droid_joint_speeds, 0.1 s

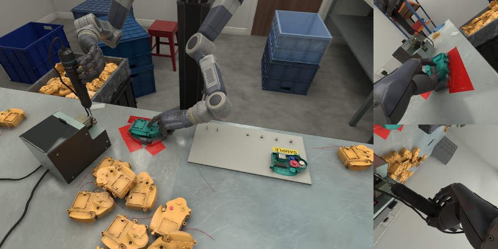R joints 63 33 -67 105 54 -35 -107, 607 -204 265, 98 -18 -12, 17 98 -6, 37, tips 18 21 125, 21 74 126, 4 72 126, -13 71 122, -27 76 109. L joints -28 46 65 53 16 -92 -104, 552 24 19, 7 -36 -93, -17 91 -37, 0, tips 32 -78 95, 29 -110 121, 5 -40 64, -10 -37 59, -22 -37 54. Torso joints 565. Base. Camera 1067 217 611, -69 -15 -71, -22 98 0

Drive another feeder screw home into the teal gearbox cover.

[-0.16, 0.05, 0.13, 0.12, -0.24, -0.14, 0.30, 0.77, 0.000, 0.000, 0.000, 0.000, 0.000, 0.000, 0.000, 0.000, 0.000, 0.000, 0.000, 0.000, 0.000, 0.000, 0.000, 0.00, 0.00, 0.00, 0.00, 0.00, 0.00, 0.00, 1.00, 0.000, 0.000, 0.000, 0.000, 0.000, 0.000, 0.000, 0.000, 0.000, 0.000, 0.000, 0.000, 0.000, 0.000, 0.000, 0.000, 0.000, 0.000, 0.00]
